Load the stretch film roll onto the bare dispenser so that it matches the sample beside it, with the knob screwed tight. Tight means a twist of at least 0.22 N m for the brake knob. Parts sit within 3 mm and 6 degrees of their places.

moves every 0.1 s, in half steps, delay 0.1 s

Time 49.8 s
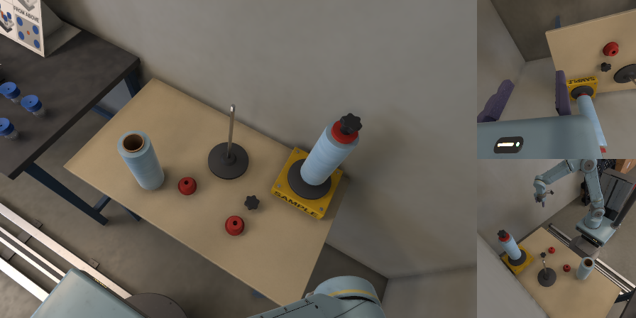C562 R542655248500600501414500552072e469572230

hold
R497504505500502503500
R490508516498508504500
R479518532499516508500
R467530549498522514500
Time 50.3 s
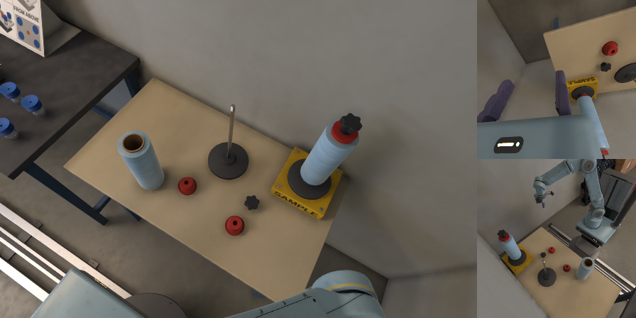C562 R540656251498600500417498555072e469572231

R457542565497530518500
R447550581495538522500
R442554587494542525500
R441554590496542527500
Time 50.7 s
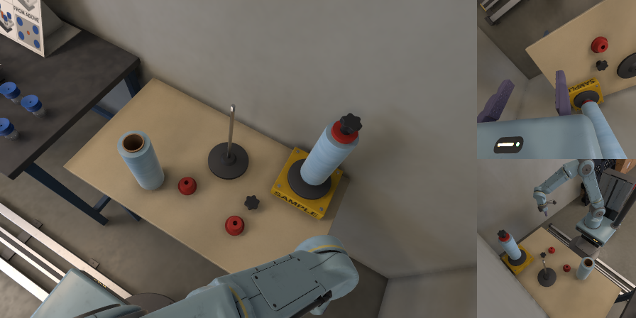C562 R530666266483599500434489574072e473574237

R442552587497540525500
R443552589497540525500
R441552590496542527500
R443552589494542525500
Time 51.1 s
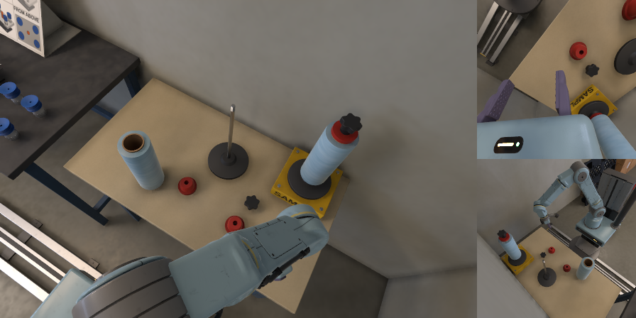C562 R515679288462592506468481593072e480582251

R441552590497542525500
R444552590497542525500
R446552589496542524500
R447552591496540524500
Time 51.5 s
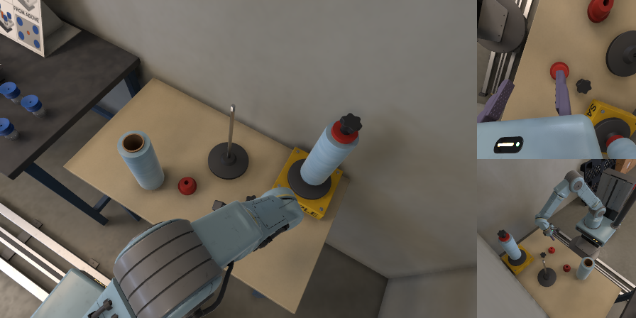C562 R503691308449584517503482598072e484590263

R446552592497542525500
R444552593497542525500
R446552592497542525500
R446552592497542525500
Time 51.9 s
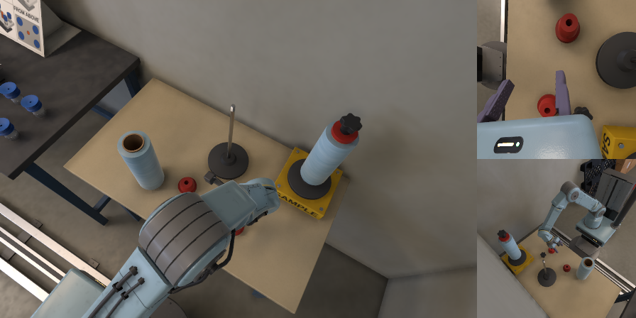C562 R490702329441574532537489592072e487601274

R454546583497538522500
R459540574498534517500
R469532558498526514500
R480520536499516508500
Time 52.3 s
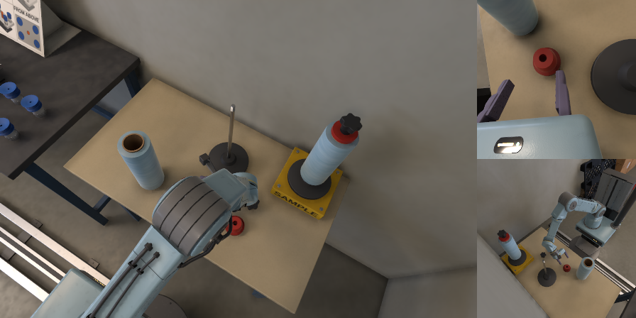C562 R481711344440566545558498581072e488608282

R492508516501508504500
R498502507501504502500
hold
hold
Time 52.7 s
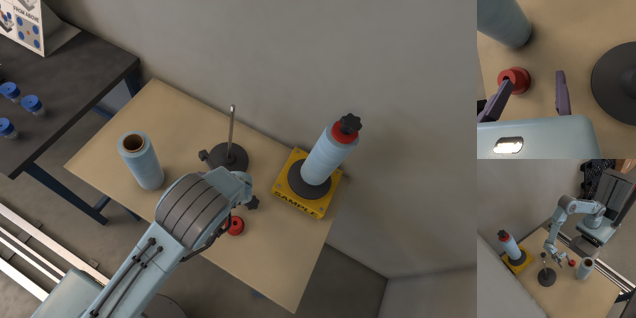C562 R479712347440564548563501578072e488611285

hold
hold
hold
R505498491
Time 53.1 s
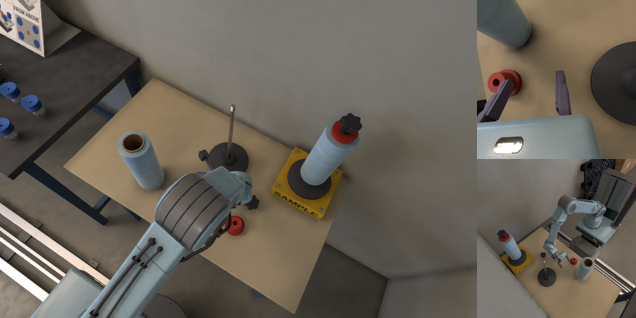C562 R479712347440564548563500578072e488611285

R509498480
R510496464500498500500
R505496452500496500500
R489496448500496500500
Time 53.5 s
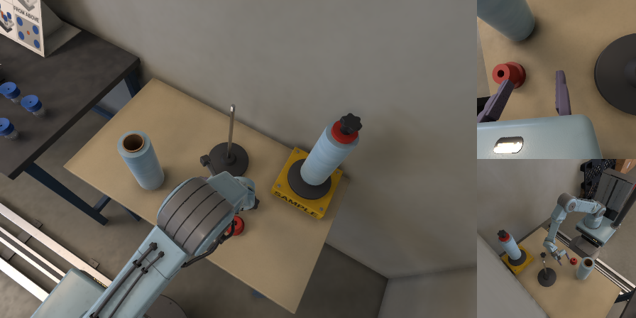C562 R481712340440564547562500579072e490609281

R466496448500496500500
R449496459500496500500
R441498471500496500500
R452500485500496500500
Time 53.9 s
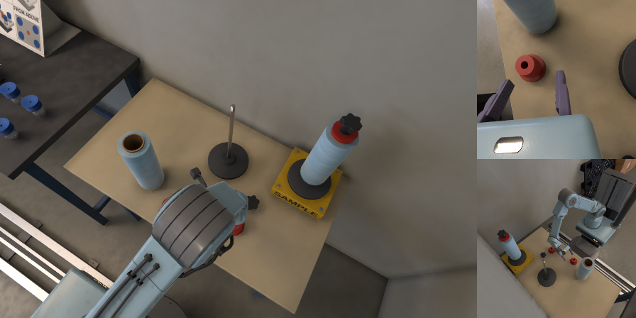C562 R473711331439564546560500580072e489605278

R467500491
R486502496
hold
R500500500
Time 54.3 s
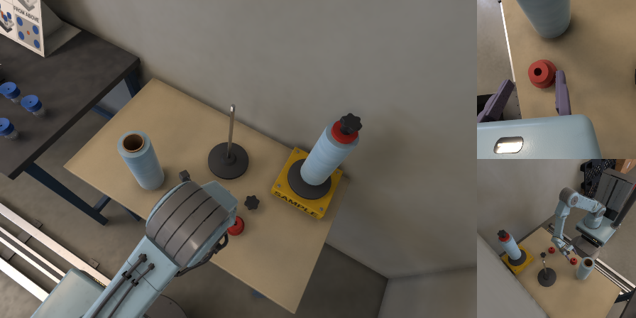C562 R467711329438564545559500581072e487603278

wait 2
R498506501
R494516505
R489530509
R485540510
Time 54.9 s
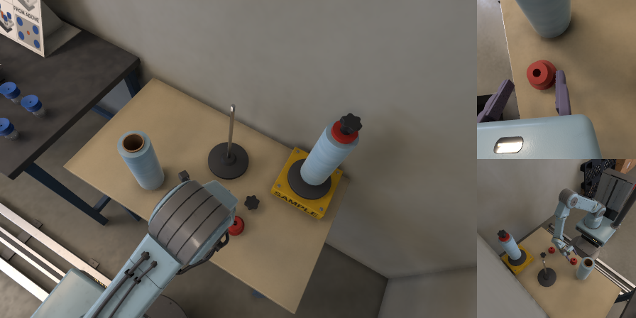C562 R466715330438564545559500581072e488606280

R485540510
R485538510
R488532507
R491522505500500500460
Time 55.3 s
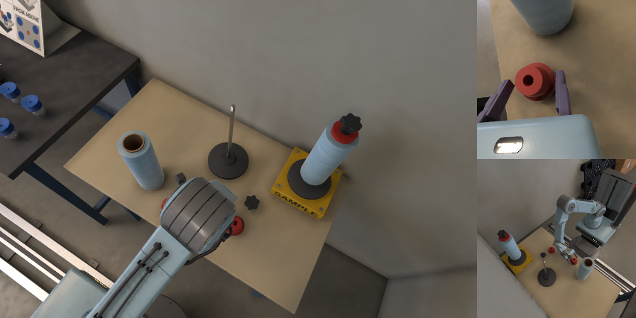C562 R463722332438564545559500581072e490612283

R496512501500500500460
R497506500500500500460
R499502498500500500460
R499502498500500500490
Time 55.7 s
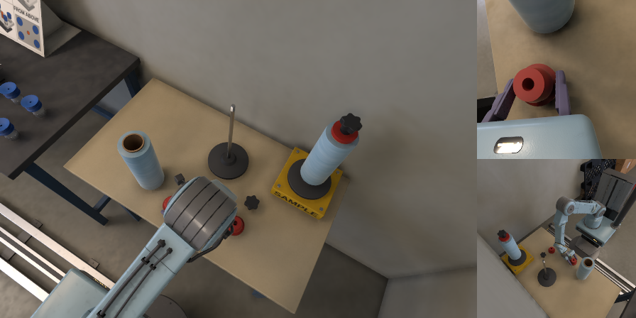C562 R462725333438564545559500581061e490614285

R500502500500500500490
R500502500500500500490
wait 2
R500494500
R500482500
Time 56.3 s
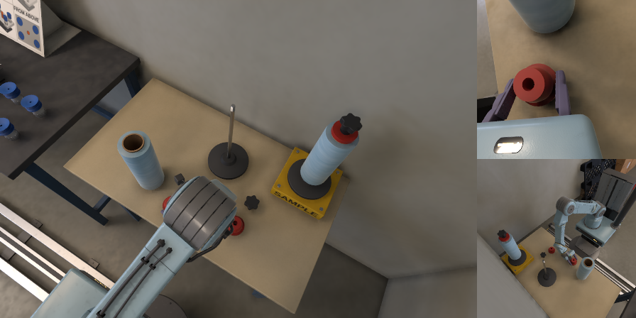C562 R462725333438564545559500581060e490614285

R504460502
R509442505500502500500
R521424514500506500500
R534414524500508500500
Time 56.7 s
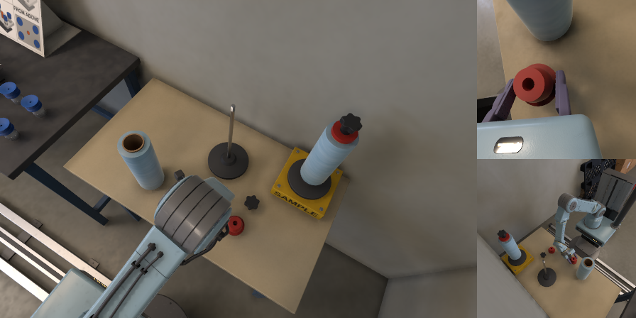C562 R463715333439564546560500580060e485604281

R549404533500510500500
R558400538500514500500
R561400538500514500500
R562400540500514500500
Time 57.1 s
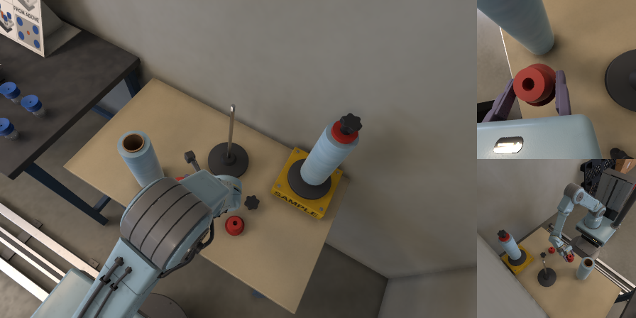C562 R473696340442565550566500575060e480595276

R562400543502516499500
R564400541502516499500
R562402540501514502500
R564400541501514502500
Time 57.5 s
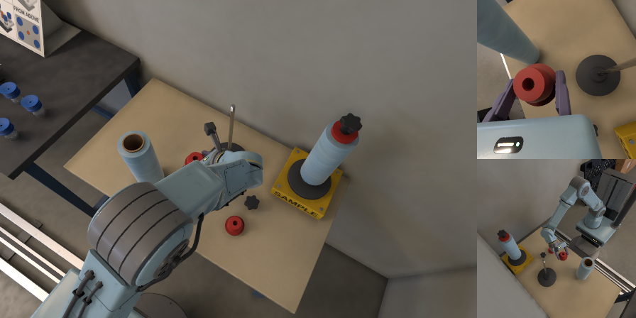C562 R488671349449565557575500567060e474588270

R562400540502516499500
R560404539502516499500
R557410536500514500500
R549424533500512500500
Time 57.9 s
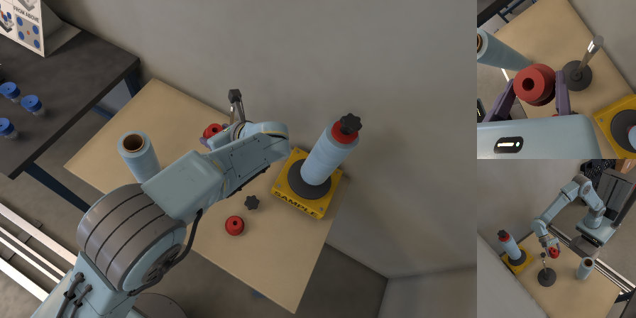C562 R500652357455564562581500559060e473587270

R536446523502508499500
R520468512502504499500
R509484505
hold
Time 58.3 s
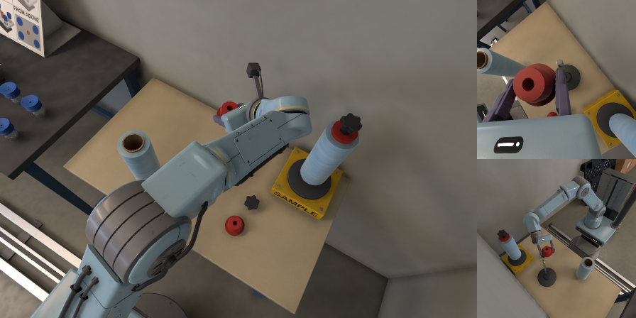C562 R508639362459564564584500554060e474589272

hold
hold
R502502506498500501500
R504502515
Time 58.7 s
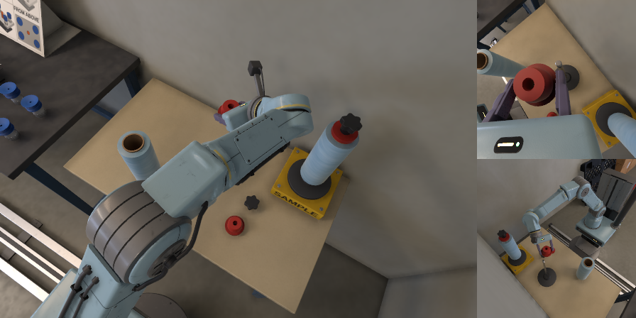C562 R508639362459564565584500554060e474589272

R505506529498500504500
R506506539498500504500
R506508543498500504500
R507508541498502504500
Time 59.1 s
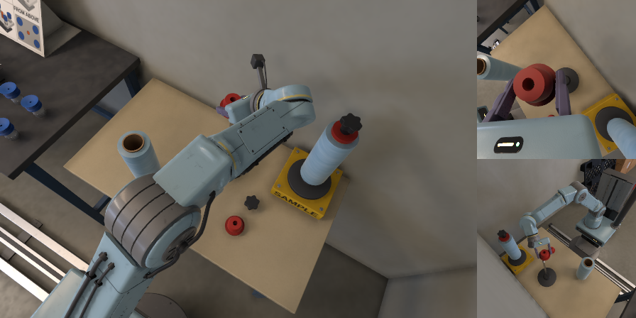C562 R510640370457564563584503554060e477596279

R506512526
R503516513
R501518504
R500518503
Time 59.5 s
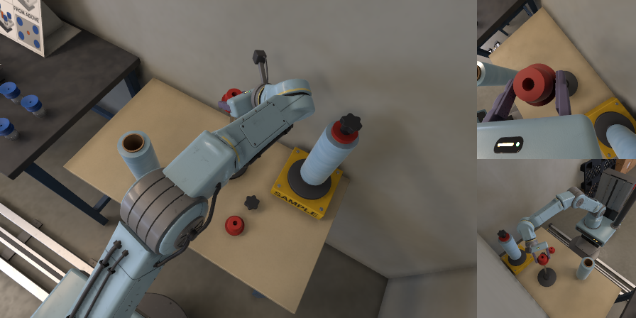C562 R511643374457564563585505553060e479600282

R500512500
R500508500
hold
hold
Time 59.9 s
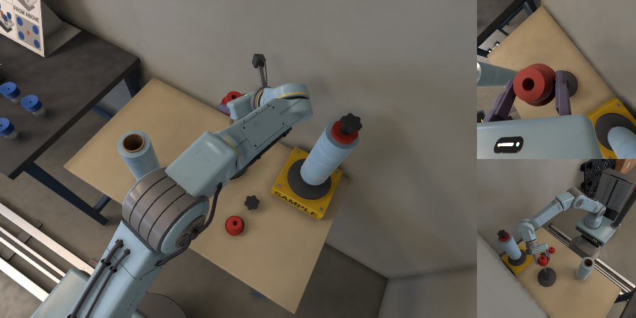C562 R511645374457564563585505553060e479600282

R500500500
hold
R500502500
R500508500
R503516500
R503522500
R501524502
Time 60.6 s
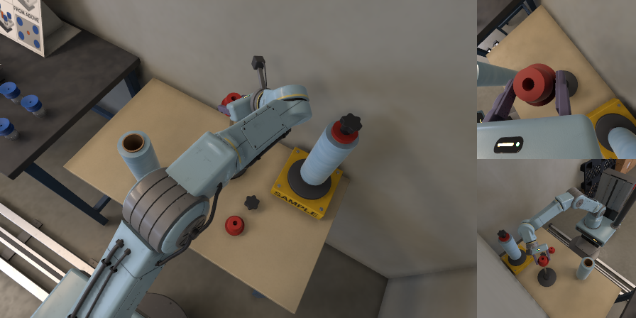C562 R511648374457564563585505553060e479601282

R501518502500500500500
hold
hold
hold
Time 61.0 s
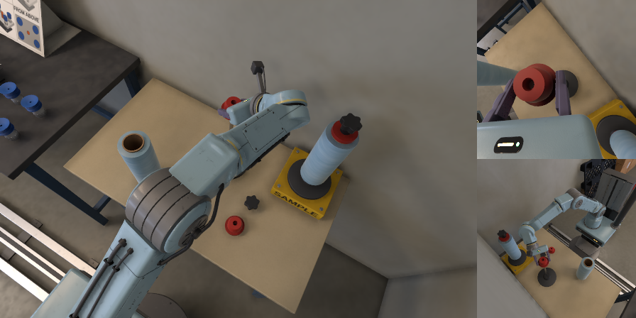C562 R511650374456564563584505554061e480601283

R503508500500500497500
R502520499502500496500
R500542500503500495500
R499562498503500495500
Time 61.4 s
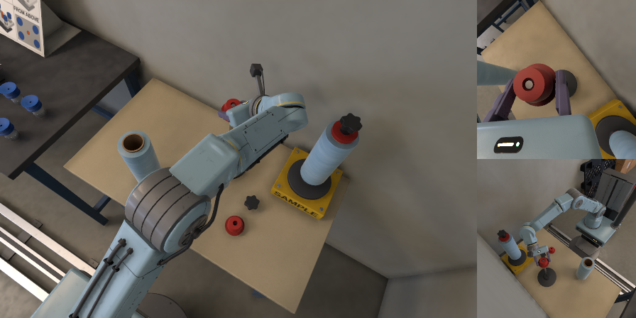C562 R511655374458564564584502554060e480601283

R499582498
R499592498
R500598500
R499600498
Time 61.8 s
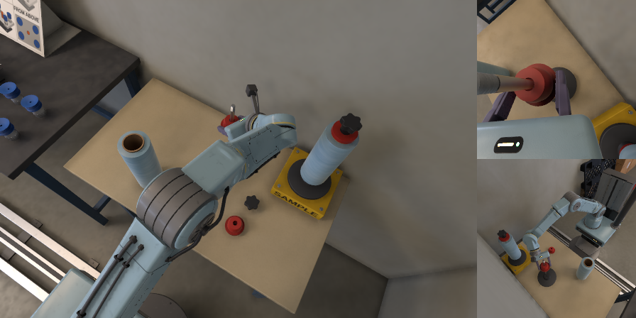C562 R511672374459564565584500554060e482605284

R499600498
R499602498
R499602498
R499600498
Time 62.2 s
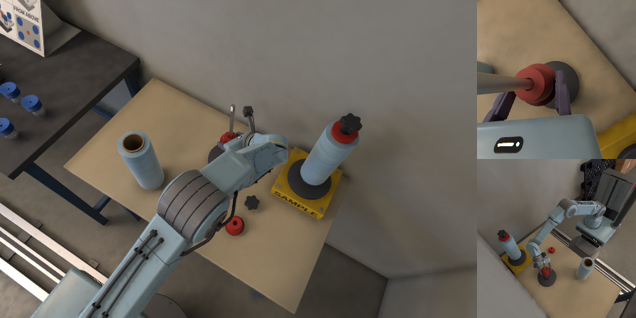C562 R511694374459564565585500553060e487615288

R499590498
R499580498
R499556498
R499536498500500500515
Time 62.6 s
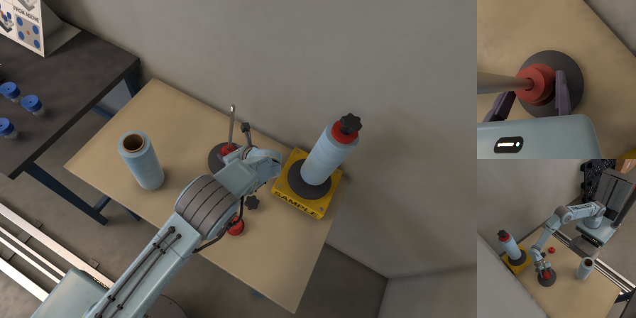C562 R511713374459564565585500553060e492627291

R499520498
R499510498
R499502498500498500500
hold
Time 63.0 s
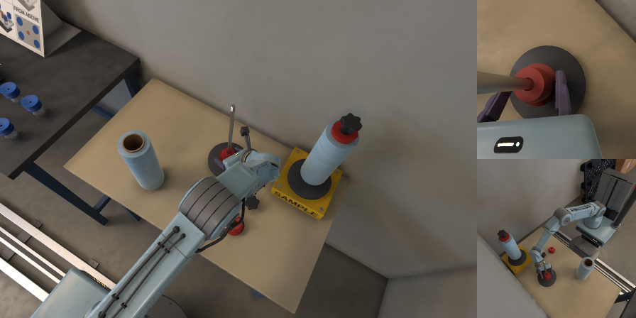C562 R511717374460564565585500553072e494631292

hold
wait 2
R500496497
R505490493
R513478482
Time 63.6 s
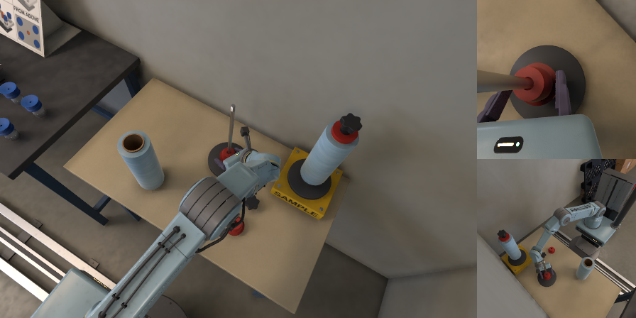C562 R511717374459564565585500553072e494631292

R520464471
R522452460
R518446452500500500464
R500436452
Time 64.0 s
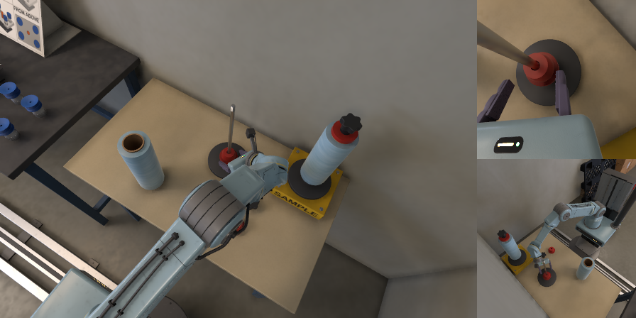C562 R516707365459564565585500553069e495622286

R476428457
R450420463
R431416468
R419416470495496497500
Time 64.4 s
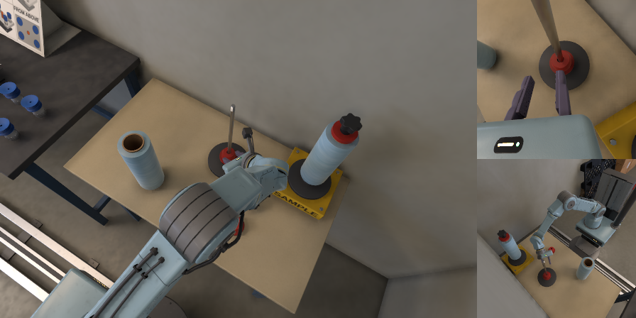C562 R506690357459564565585500553036e487603277

R419416470492494493500
R418416468487488487500
R417416466481482479500
R418418468477480475500
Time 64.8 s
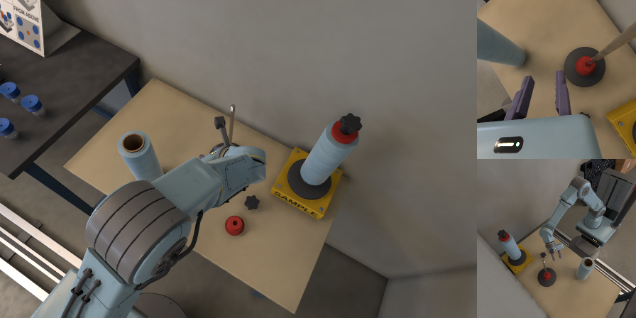C562 R490674350461572557581497559036e474589272

R420416467476478473500
R421418466475476472500
R422424470473476470500
R417440479472476471500
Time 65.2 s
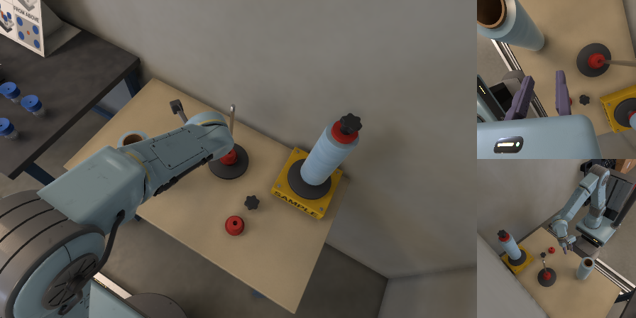C562 R473657342469588537569493573036e453575263

R413466490472478471500
R410500505473478470500
R404522518475476472500
R409534524477478475500
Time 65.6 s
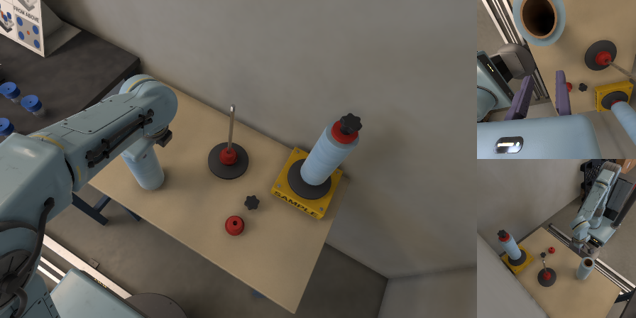C562 R451653342488599512551496586036e437572263

R425534521483482478500
R446526515488488484500
R467516511493494491500
R485508504495496497500
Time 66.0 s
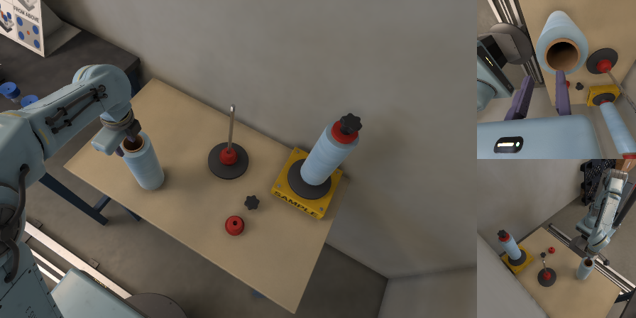C562 R439658345499600501543499590036e431575269

hold
R501500502500500500500
hold
hold
R499506498
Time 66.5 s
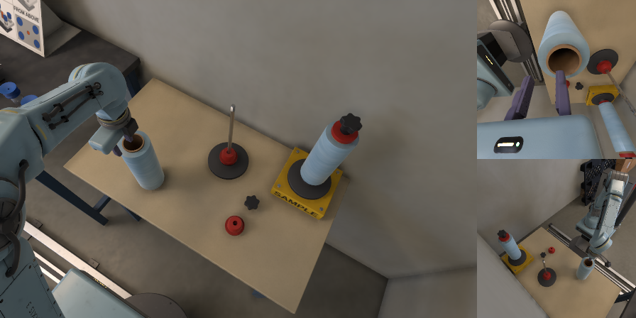C562 R438659346500600500542500591036e429576271

R498514497
R496526495
R496536495
R496540495
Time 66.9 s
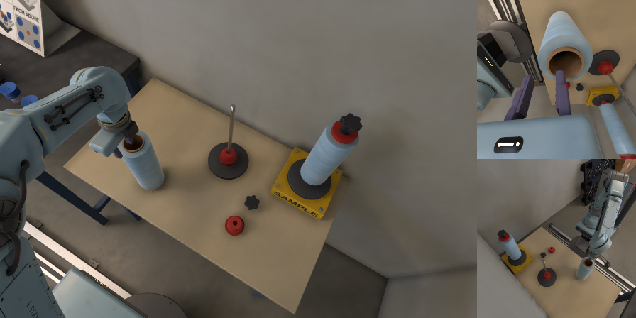C562 R437662345500600500542500591036e429576272

R496536495
R496528495
R496522495500500500464
R499514496
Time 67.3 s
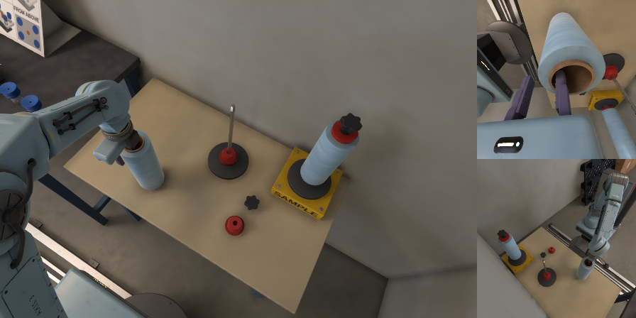C562 R436670344500600500542500591036e429578274

R500506497
hold
hold
hold
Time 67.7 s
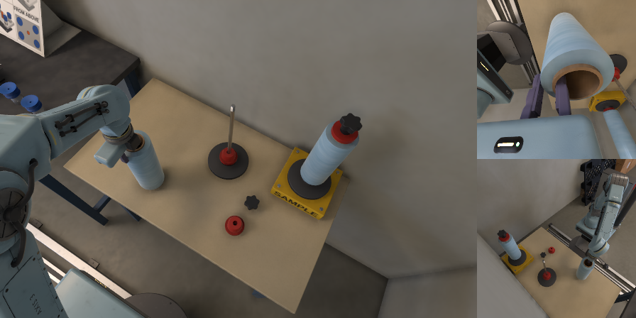C562 R436672343500600500542500591019e429578274

hold
hold
R500496500e507496499
R500484500e507484499
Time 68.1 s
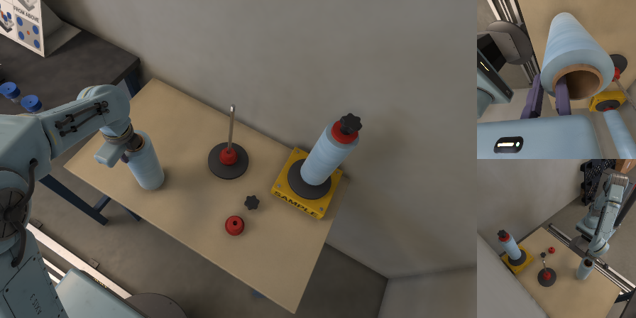C562 R436672343500600500542500591018e430578274

R500466500e502468499
R500448500e499456496
R500436500e498450488
R501438502e500452490
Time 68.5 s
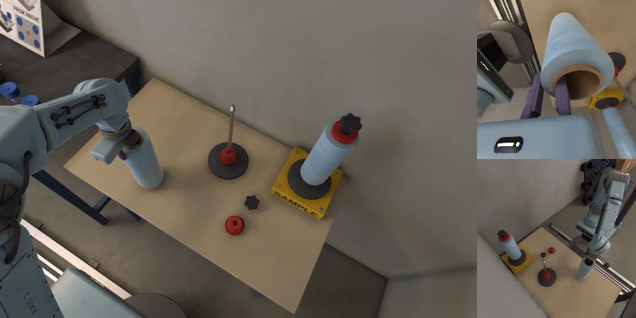C562 R436664343500600499542501591018e430570274

R498452501e501456494
R500456500e500458497
R500456500e500458497
R500456500e499458498
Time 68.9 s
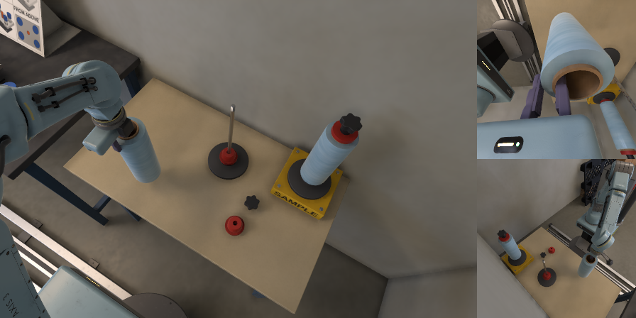C562 R436654343500600499542501591018e430561274

R500466500e498460501
Re498476504
R500494500502500499500
hold
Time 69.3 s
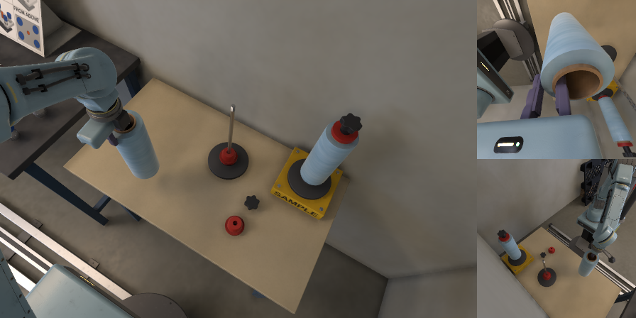C562 R436649343500600500542500591018e430555275

hold
hold
R506486501
R514474502504500499500
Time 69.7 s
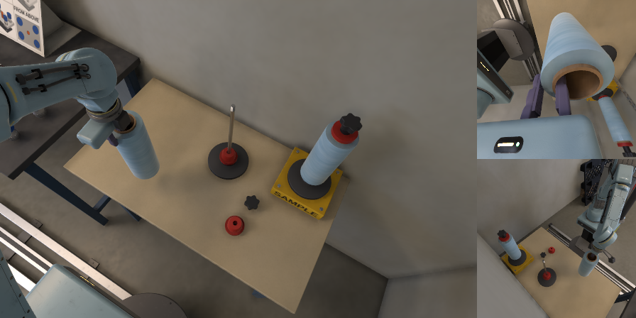C562 R436649343500600499542501591018e430555274

R527456504
R539440507506502498500
R549428510506502498500
R556416512508502497500
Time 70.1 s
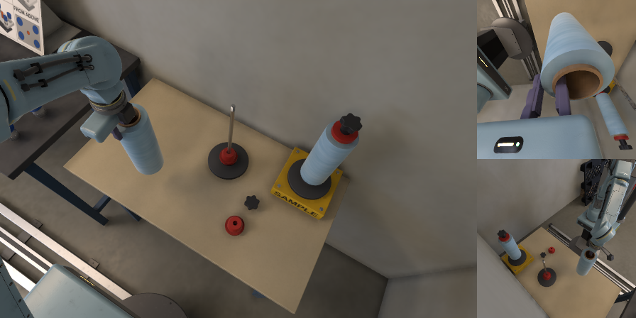C562 R443640345501600502543498590018e432553270

R558414512508502497500
R558414512508502497500
R558414512508502497500
R558412512509502495500
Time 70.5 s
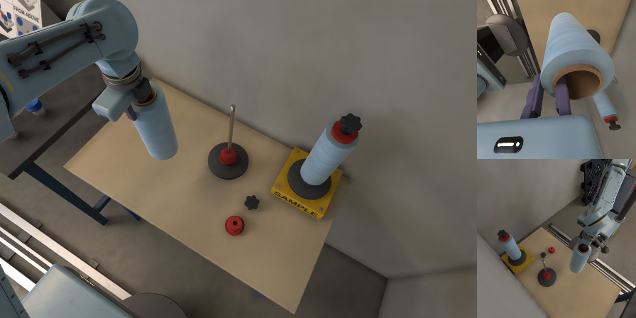C562 R454624347502600504544495590018e435552268

R558412512509502495500
R557414514508502497500
R560414514508502497500
R558418512509502495500
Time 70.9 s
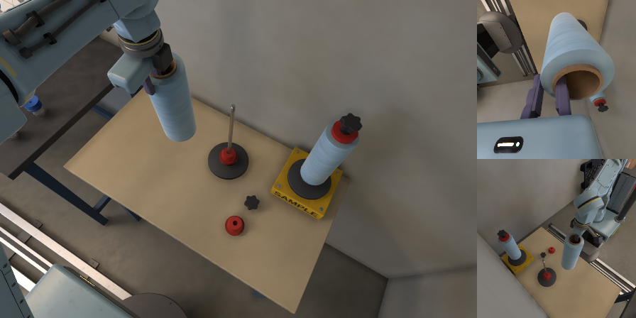C562 R469603350504600508545491589018e440553269

R563428511
R567442513505502496500
R574462515505502496500
R574476515
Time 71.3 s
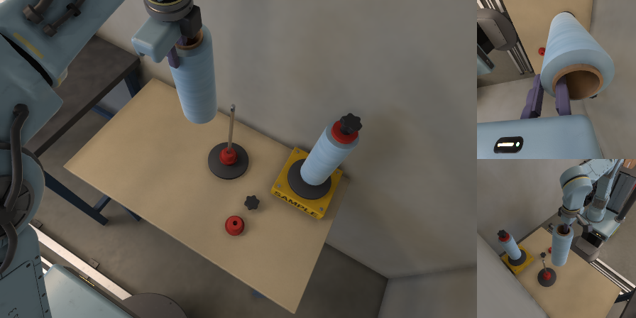C562 R483590353506599511546488588018e448558276

R568486512
R558494512
R542494508
R525494503
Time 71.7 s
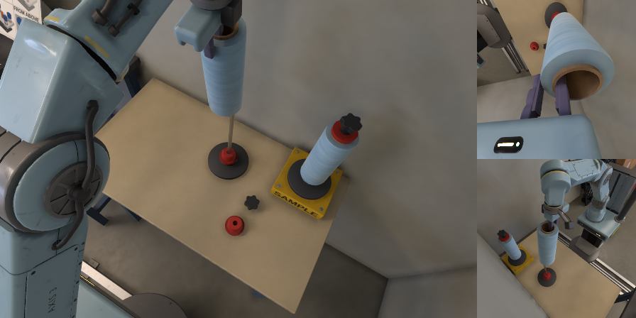C562 R497588355506599512546487588018e457566283

R508494501
R503494500
hold
hold
